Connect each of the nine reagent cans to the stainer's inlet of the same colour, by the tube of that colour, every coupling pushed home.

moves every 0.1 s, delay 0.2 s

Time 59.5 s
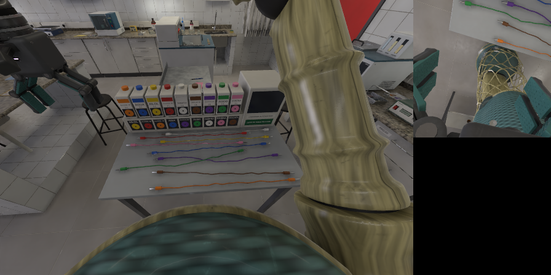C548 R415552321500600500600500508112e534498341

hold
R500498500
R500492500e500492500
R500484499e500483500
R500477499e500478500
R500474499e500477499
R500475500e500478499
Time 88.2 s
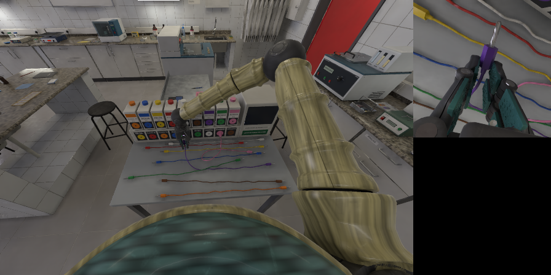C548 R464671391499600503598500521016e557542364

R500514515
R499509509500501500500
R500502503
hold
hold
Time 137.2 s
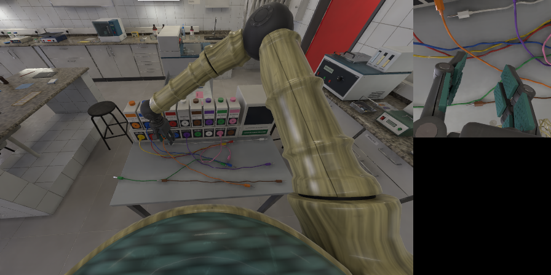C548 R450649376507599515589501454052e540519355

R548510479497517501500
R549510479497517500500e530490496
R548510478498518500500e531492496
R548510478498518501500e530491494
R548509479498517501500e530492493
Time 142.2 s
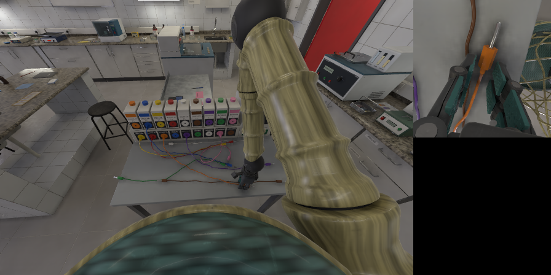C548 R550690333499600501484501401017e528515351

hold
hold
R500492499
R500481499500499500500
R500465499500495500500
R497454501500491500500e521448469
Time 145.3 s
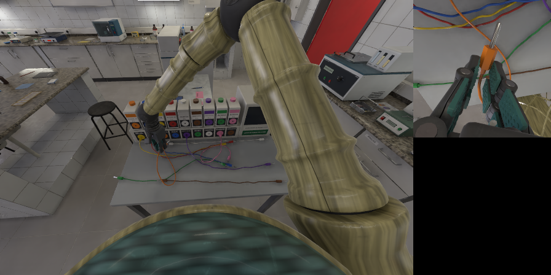C548 R428648369500600498592499461016e518511346

R451493515500486501500e474525504
R451494514501486501500e473526502
R452494515501487501500e471528501
R453495517501487501500e469530500
R455498521501486500500e468535499
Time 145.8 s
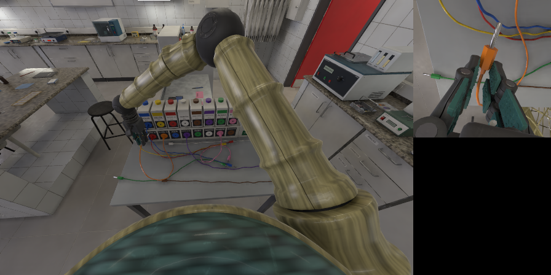C548 R404645376500600498599499484016e503526348

R459506527501486500500e468544500
R467513531501487501500e478553505
R482516528501492501500e490549508
R495515521e498535507
R500508511e501517504
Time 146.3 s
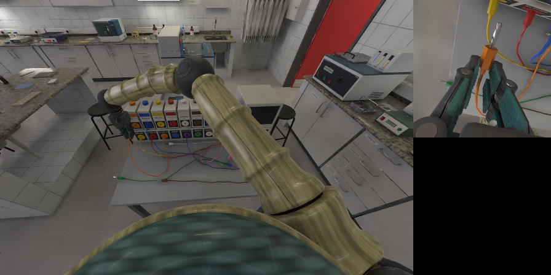C548 R385649390501600498600499507016e490551349

R500502503
hold
hold
hold
R501500500
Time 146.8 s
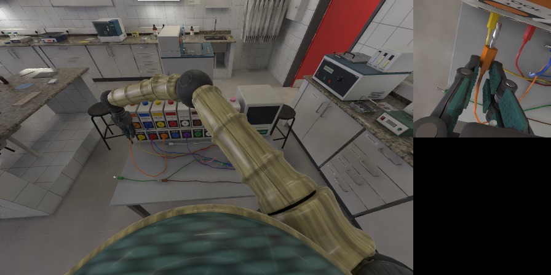C548 R384651393500600499600500507016e490556350

hold
R500500501
R500501505
R499501509
R499500512e498512501
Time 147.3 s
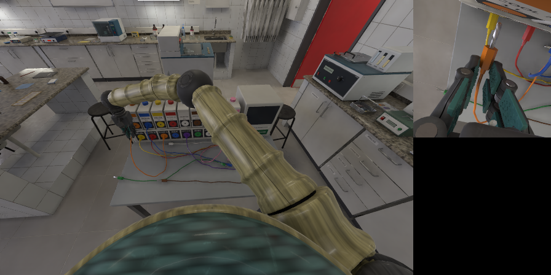C548 R384651394500600499600500507016e490556350

R499500512e499513501
R500501511501500500500e500509500
R500500510503500501500e501505502
R500501506508500501500e506494502
R500502504513499501500
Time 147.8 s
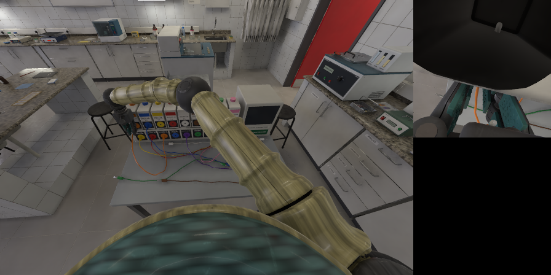C548 R384651400500600501600500507016e489561351

R500502504516499501500
R499501506515500501500
R499499511510500501500
R499497518
R499497524e499507501
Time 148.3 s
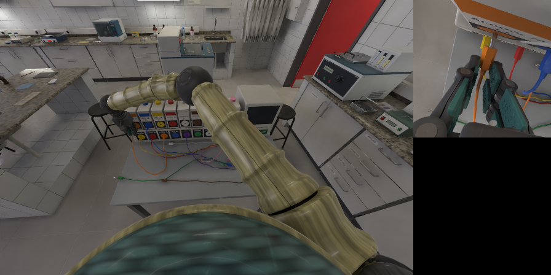C548 R384652400499598520600499507017e490553350

R499498524e500514503
R499498522e501511503
hold
hold
hold
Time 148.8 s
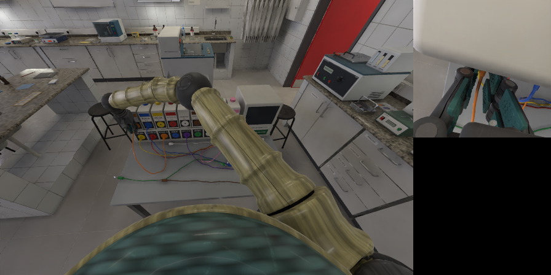C548 R383652405500598519600499507016e489558351

R500498509
R500498504
R500498502
R500498500503500500516
R500498501502500500500
R500498500
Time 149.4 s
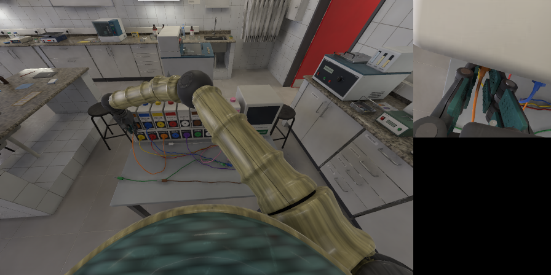C548 R383652404499598521600500508016e490556350

hold
R500498498
R501488493
R502477485e508479500
R504472472500504500500e512472499
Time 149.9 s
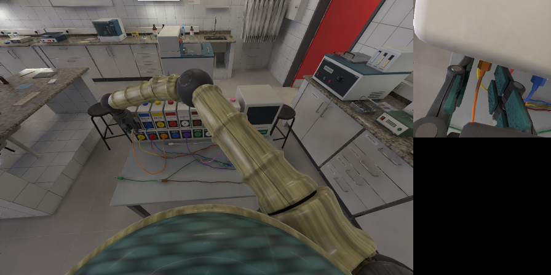C548 R384651403499598522600500508032e491553350

R510475463499509500508
R527485470498512500500
R543496483497515500500e533473507
R553504495496516500500e538482511
R555508503496516500500e539486511
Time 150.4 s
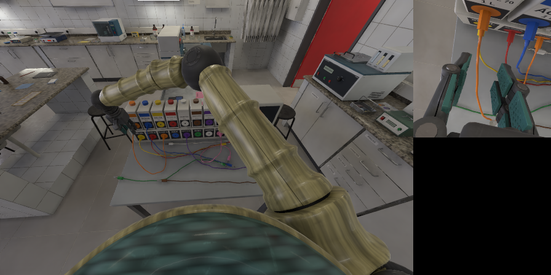C548 R392640389501598522600500494040e502536351

R554509505497516500500e538488510
R553509505497516500500e537491509
R553509506497516500500e538491507
R554509507497515501500e538492507
R554509506498515501500e539493506
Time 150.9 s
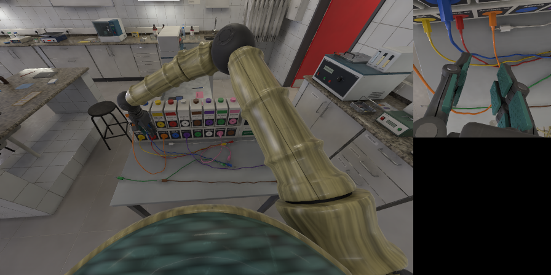C548 R424644391506599515592500461040e523528356

R553509506498516500500e538494504
R553509506498516500500e538494503
R552508506498515501500e539494502
R553509505498515501500e539495501
R553509505498515501500e539495499
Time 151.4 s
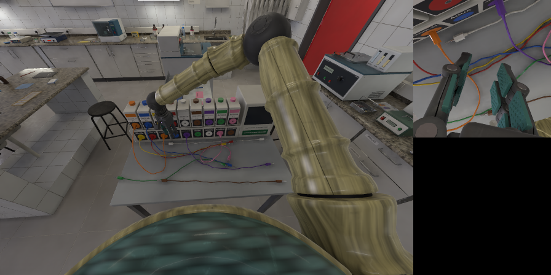C548 R451649394507599510579501438040e545525358

R552508506498515501500e539497498
R552508506498516501500e539497497
R552508505498516502500e539497496
R552508505498515502500e540500496
R552509505499515501500e540502495
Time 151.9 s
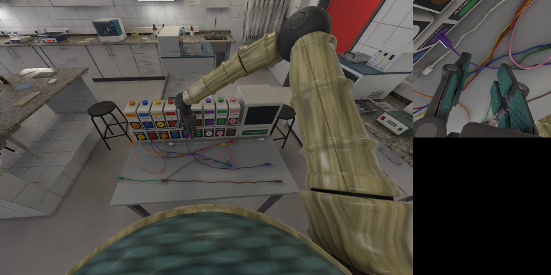C548 R480654397506600505557500418040e567522357

R552509506499515501500e538501493
R552509506499515501500e538500491
R552508506499515502500e539502490
R552509506499515502500e538503490
R552510507500516502500e536505490
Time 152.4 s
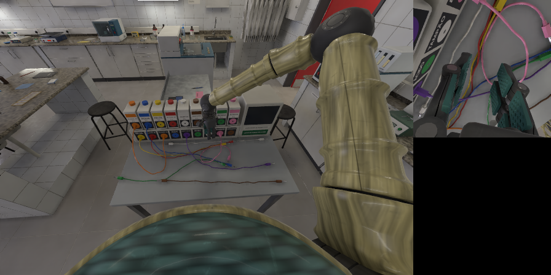C548 R512659401503600501528500404040e589523353

R549515510500516501500e532509492
R544520512500514501500e526514495
R527521514500508501500e513516501
R511518512500503500500e502514505
R501510507
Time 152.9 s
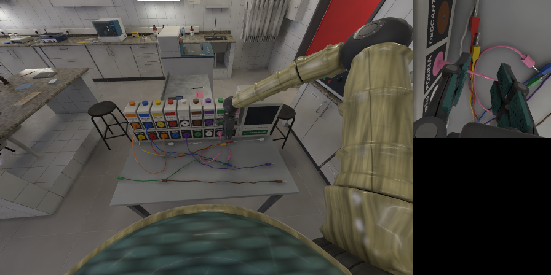C548 R535667406500600500504500400040e604529350

R499502502
hold
hold
hold
hold
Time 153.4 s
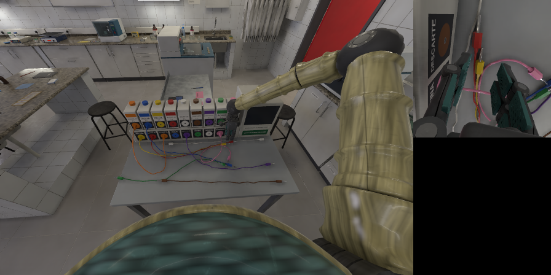C548 R536671409500600500503500400040e604532351

R498499500
R498499500
hold
hold
R499503500500496500484
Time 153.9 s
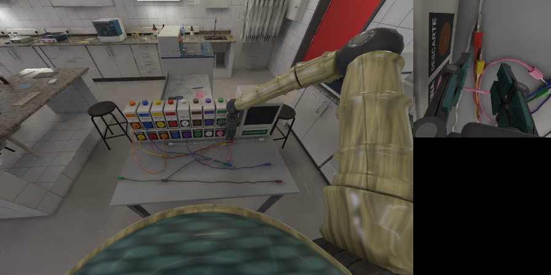C548 R536671409500600500503500400040e603532351

R498505501500491500500
R498507502500489500500
R498508501500490500500
R499515500500494500500e499512505
R499522500e497516507
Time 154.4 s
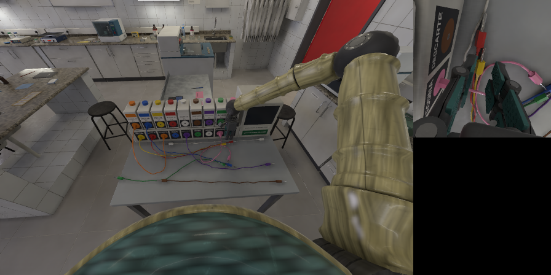C548 R535674409500600500517500401024e603534352

R500526500e496517507
R500525500
R500522499
R500518500
R499513500
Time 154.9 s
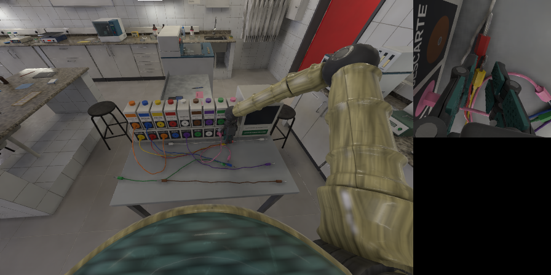C548 R535686409500600500519499402024e600542356

R500513498499500500475
hold
hold
hold
hold
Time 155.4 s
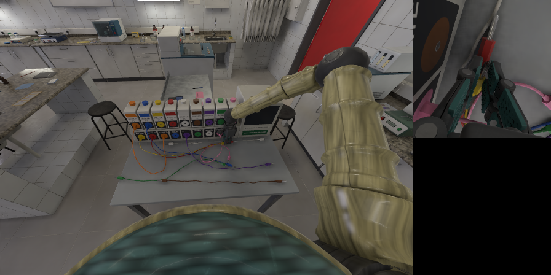C548 R535688411501600501519501402000e599543357

hold
hold
hold
R501501497e502502500
R500489497e505493496
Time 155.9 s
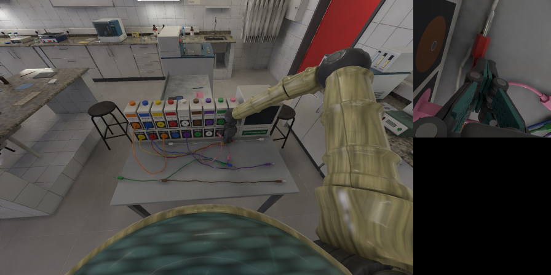C548 R535688411499600501519501402000e600543357

R497471497e505481492
R490456495500499500540e504473490
R477460492500497500500e495475494
R465473491500494499500e483484501
R456489492499493499500e473494508
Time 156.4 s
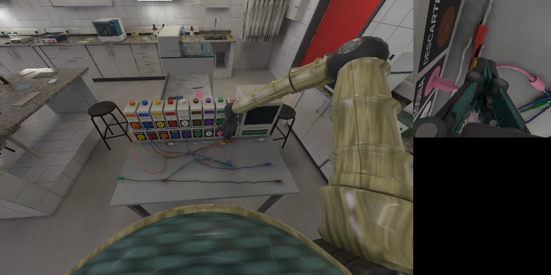C548 R528671408500600500522500402024e601534353

R453499494499492500500e468501512
R451504493500492500500e465505513
R451505493500492500500e464506512
R451508492500492501500e464509512
R454510492500492501500e465511511
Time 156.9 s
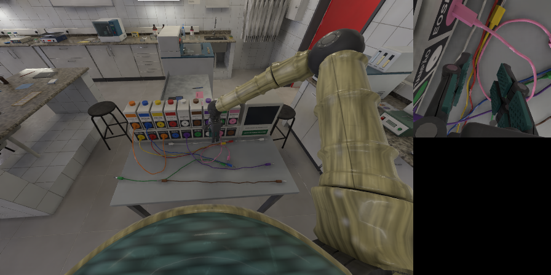C548 R505671404501600500535499406040e583534359

R464509494500494500500e472509508
R475507496500496500500e481507505
R488503498e492503502
hold
hold
